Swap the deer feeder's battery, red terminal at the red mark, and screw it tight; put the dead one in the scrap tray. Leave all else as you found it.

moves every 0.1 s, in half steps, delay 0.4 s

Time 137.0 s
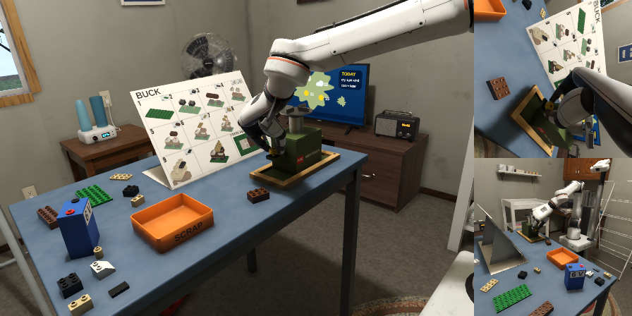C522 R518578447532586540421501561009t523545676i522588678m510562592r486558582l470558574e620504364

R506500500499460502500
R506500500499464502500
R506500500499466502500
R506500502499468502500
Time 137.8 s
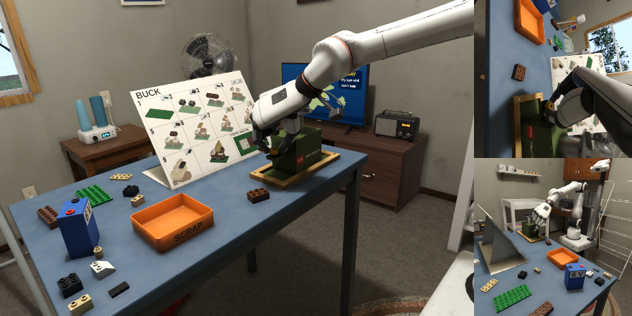C522 R518578446502586550400501503010t522545676i522588678m509564589r486561579l469559572e632504356

R500500500500502500500t499506498i501492498
R499500502500506500500t500501500i500499500
R499500502498518499500t500499500i500501500
R498502499498530499500t500499500i500502500
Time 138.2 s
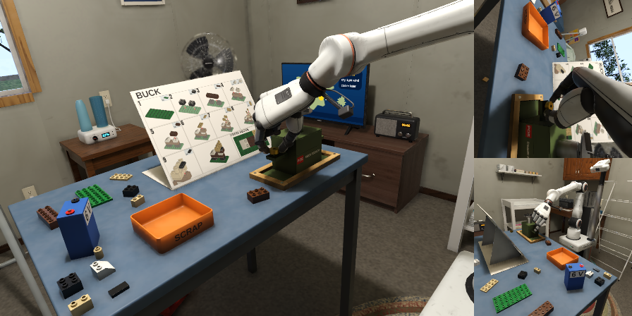C522 R518578446497586550400500494010t523545676i522588678m509564589r486561579l469559572e632504356

R496502499500534500500t500498500i500502500
R496502500502536501500t500498500i499502500
R496502500502540501500
R496502500500540500500m500498504r500498503l501498503
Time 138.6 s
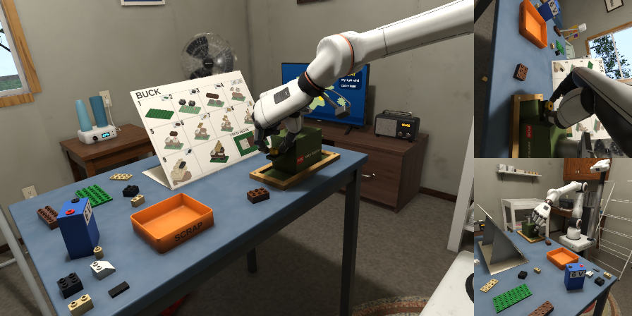C522 R518578447499587550400500498012t523544676i522589678m509564589r486561579l469559572e632504356

R497502501501540498500i500501500m500499505r500499505l500498504
R497502503503540499500t499499500m500499510r500496507l501498508
R495502502503546499500m500501507r500498508
R496502505501562498500m500500504r500500505
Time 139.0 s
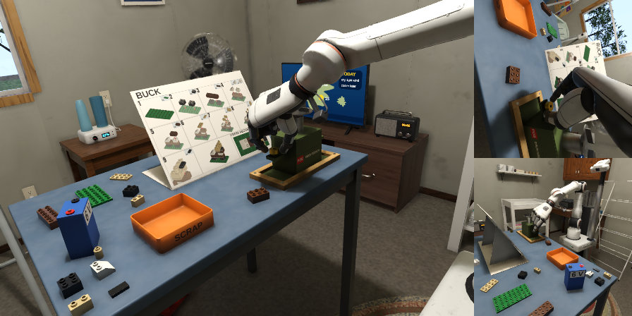C522 R518578447512587548403500524016t522541676i521592678m509564589r486561579l469559572e630504359

R495504507499578497500m500500503r500501505l500500502
R495504509501584498500r500500503l500500502
R495504509501582496500m499500503r500500503l500500502
R497504507500582496500m499500503r500499502l500500502
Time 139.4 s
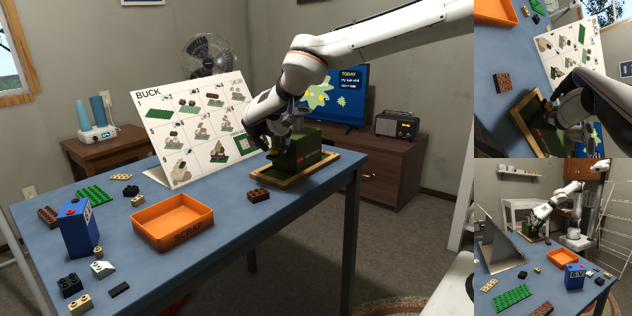C522 R518578447525587542415500552016t522541676i521594679m509562597r486557586l469556579e623504363

R501506509498580495500m500500503
R503506510498574495500m500500503l501499501
R502506505498556495500l501499501
R502506501498528495500
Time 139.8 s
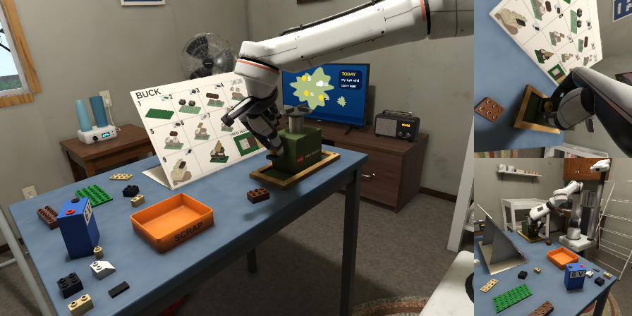C522 R517577448545588519463499593017t521540676i521594679m509562601r486558593l469556582e602507371

hold
R504502500499500497500
Ri500499499
Rt500505500i501493499
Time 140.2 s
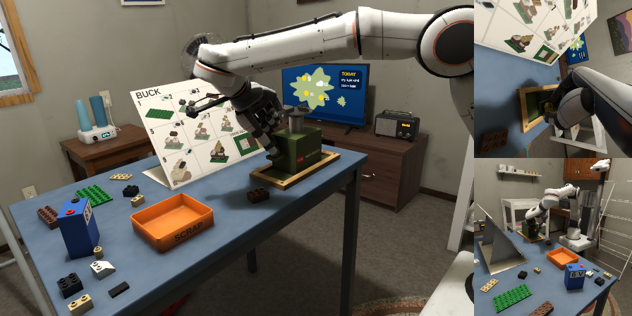C522 R517578448548587493515500599017t521540676i521594679m509561605r486557594l470555584e582517380

R504502500500498500500i501494500m499500500
R504502500500496500500t500504500
Rt500502499i500499499
R503502499500496500500t500508498i500493498m501500498r500501497l500501498
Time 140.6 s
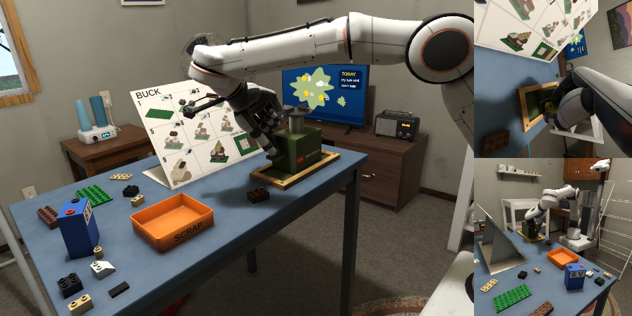C522 R517578448549587491518500598016t521540676i522593678m509562605r486557594l470555584e580518381

R503502499500494500500t501513496i501488496m501500495r500500496l501500496
R503502497500484500500t501515496i502486496r500500496l501501496
R504500495499464502500m500500495r499500496l501501496
R505500493499444502500m500500496r499500496l501501496
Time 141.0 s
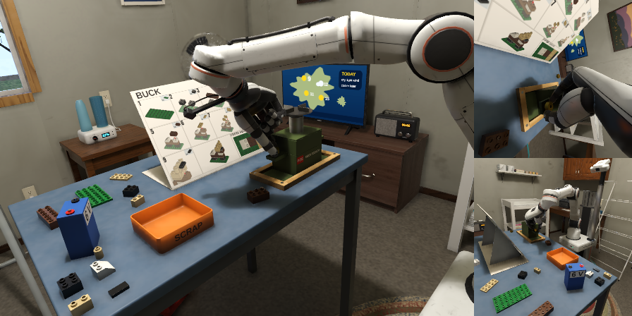C522 R517578448549587492516500599012t522543677i523589678m508562605r486557594l470555584e581518380

R504500489501428503500m500500496r500501496l500501497
R506500490501420503500m500500496r500501496l500501497
R509502488500418504500m500500496r500501496l500501497
R511500489500416504500m500500496r500501496l500501497
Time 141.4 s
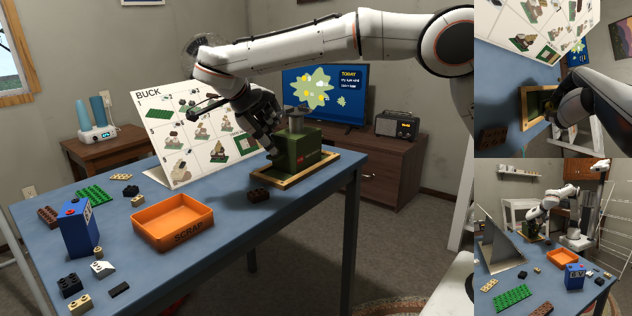C522 R517578448551586496507500600010t522544676i522588678m509562600r486557590l470556580e585515378

R512500492500416504500m500500496l500501497
R511500494500428506500m500501497r499502498
R510500495498446506500
R508502497499456504500m500502498r499502498
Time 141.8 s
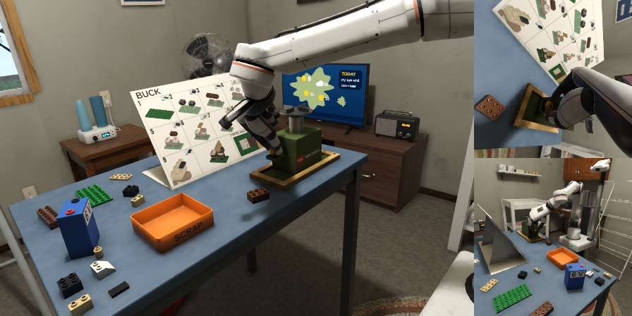C522 R517578447545586525449501586010t522544676i523588678m509562594r486558584l470558575e606506369

R507502498499458504500
R507500498499460504500
R507500498499460502500
R506502500499462502500
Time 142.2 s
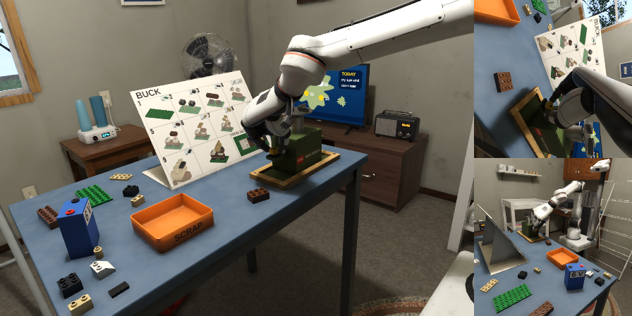C522 R518578447525586544412501548010t523545676i522588678m509563590r486560580l469559572e625504362

R506500500499464502500
R506500500497466501500
R506500502499474502500
R504500501499486502500
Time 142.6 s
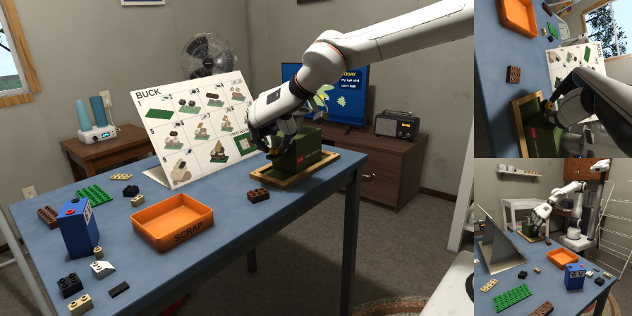C522 R518578447510586549402501519011t522545676i522588678m509564589r485560579l469559572e631504358

Rt499513497i502485496
hold
hold
hold
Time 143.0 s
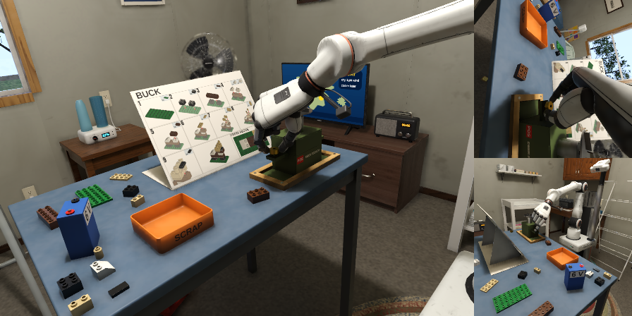C522 R518578447498586550400500495011t523545676i522588678m509564589r485560579l469559572e632504356

hold
R499500502
hold
hold
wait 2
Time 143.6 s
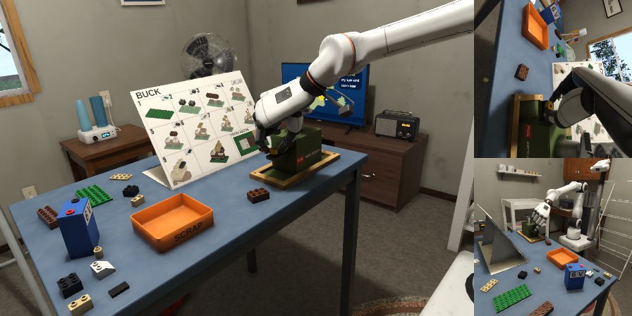C522 R518578447496587550400500493011t523545676i522588678m509564589r485560579l469559572e632504356

R500498500
R500496500
hold
R502502501
hold
Rt498514496i502486495
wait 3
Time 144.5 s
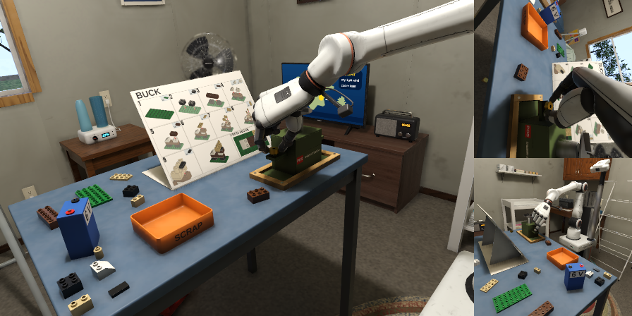C522 R518578447497587550400500493011t522544677i523588678m510564588r485560579l469559572e632504356

R500500500500504500500t499508498i501491498
R500500500500508500500t500501500i500498500
R498502499500518500500t500499500i500501500
R498502499500528500500t500499500i500501500
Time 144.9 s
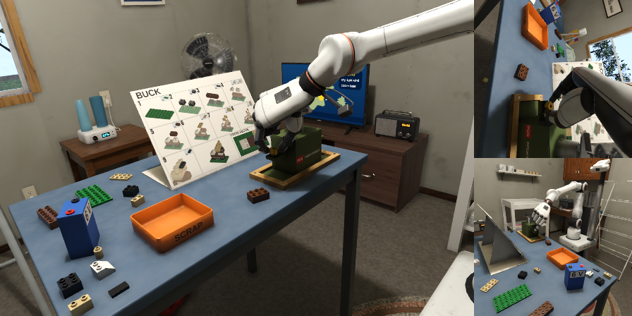C522 R518578447497587550400500493011t522544677i523588678m510564589r485560579l469559572e632504356

R498502499500534500500t500498500i500502500
R496502499500538500500t500498500i500502500
R496504500500538500500
R495502502501538498500t500499500m500500503r500498503l500499502
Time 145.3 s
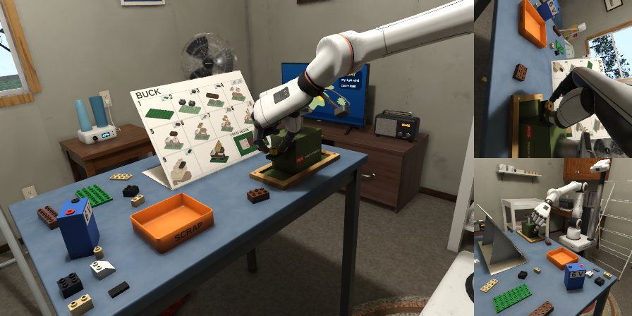C522 R518578447500587550400500501013t521543677i522589678m509564589r485560579l469559572e632504356

R496502500501540498500t500499500i499501500m500497510r500497509l501497508
R496502500501540498500m499499508r501500507l500499506
R497504503501546498500m500497507r501499504l500499503
R496504505501562498500m500498506r500500503l500500502
